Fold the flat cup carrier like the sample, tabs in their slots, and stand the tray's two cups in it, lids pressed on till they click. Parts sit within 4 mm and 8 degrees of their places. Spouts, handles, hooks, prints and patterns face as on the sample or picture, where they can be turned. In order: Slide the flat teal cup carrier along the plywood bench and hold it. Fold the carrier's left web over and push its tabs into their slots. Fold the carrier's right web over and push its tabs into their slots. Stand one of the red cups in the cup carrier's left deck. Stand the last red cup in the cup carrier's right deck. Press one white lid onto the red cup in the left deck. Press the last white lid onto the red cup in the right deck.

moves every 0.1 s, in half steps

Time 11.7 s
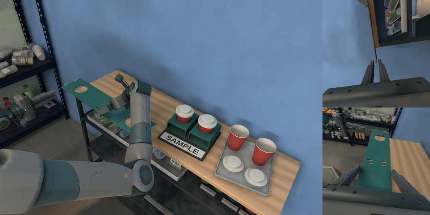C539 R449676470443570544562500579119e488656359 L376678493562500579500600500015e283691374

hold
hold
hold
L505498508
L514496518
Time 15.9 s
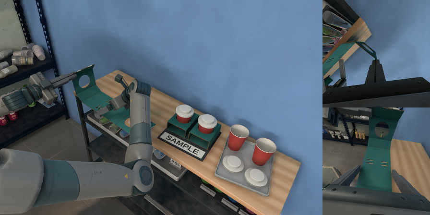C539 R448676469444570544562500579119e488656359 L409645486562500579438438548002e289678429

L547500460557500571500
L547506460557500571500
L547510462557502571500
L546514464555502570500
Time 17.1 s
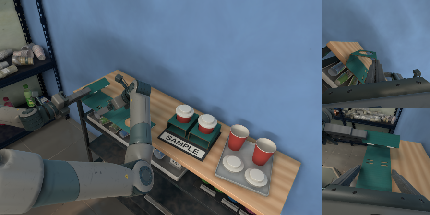C539 R448676469443570544562500579119e488656359 L428656471561500579540414468002e307670446

L522542483555502570500e527480525
L518544486555500570500e525480524
L515544489555500570500e523478524
L511544489555500570500e521478523
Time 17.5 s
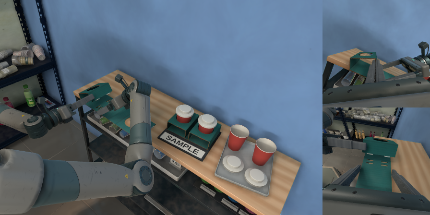C539 R448676469443570544562500579119e488656359 L431663469561499579567447448002e311668449

L507542492553500569500e519478524
L507540494550500566500
L503532497541500554500
L501526498529500541500
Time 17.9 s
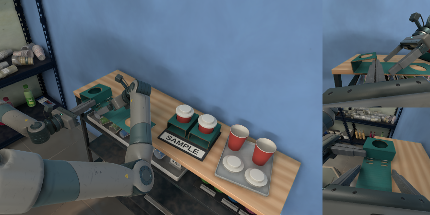C539 R448676469443570544561500579119e488656359 L432669468561499579578487439002e314665452

L501522498519500524500
L501522498
L503518497
L504512495
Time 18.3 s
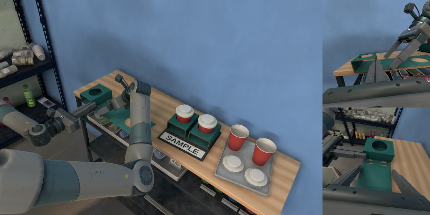C539 R449676469443570544561500579119e488656359 L432671468561499579579496439002e315665452

L507508494
L507508492
L510508491497502501500
L510508491
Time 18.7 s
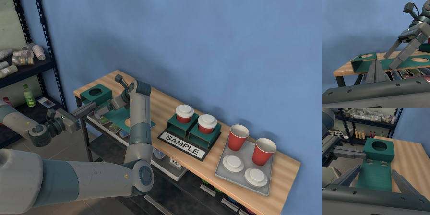C539 R449676469444570544561499579119e488656359 L432671468561498579579497439002e315665452

L507510494
L503514497
L501514498
hold
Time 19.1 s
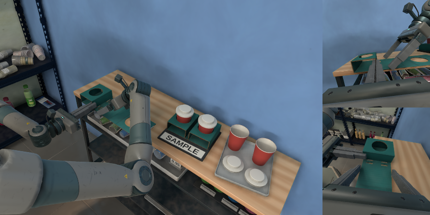C539 R449676469444570545561499579119e488656359 L432671468561498579579497439002e315665452

hold
L503514497
L503516497
L503520497
L503524497
hold
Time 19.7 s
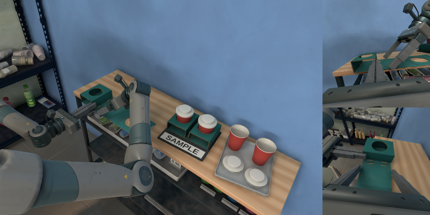C539 R449676469444570545561498579119e488656359 L432672468561497579579497439002e315665451

hold
hold
L505516498
L506510496
L508508495
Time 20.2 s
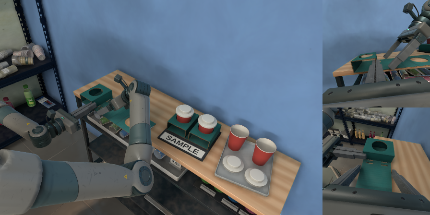C539 R449676469444570545561498579119e488656359 L432672468561497579579497439002e315665451

L509508493
hold
hold
hold
